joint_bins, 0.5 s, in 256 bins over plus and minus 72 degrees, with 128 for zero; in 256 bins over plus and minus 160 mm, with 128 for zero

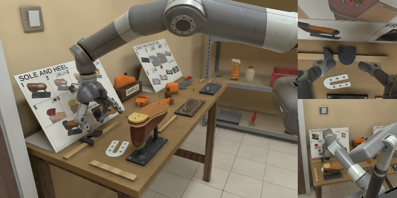R joints -19 71 -42 56 19 81 61, 773 5 53, -5 0 -100, -22 -98 1, 52, tips 0 -40 166, 30 124 157, 0 35 163, -30 123 158. Torso joints 780. Base. Camera 327 727 471, 28 -89 -36, -96 -29 -2

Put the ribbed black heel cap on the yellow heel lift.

129 129 128 126 127 129 129 87 128 128 128 128 128 127 128 127 128 128 127 128 128 128 128 128
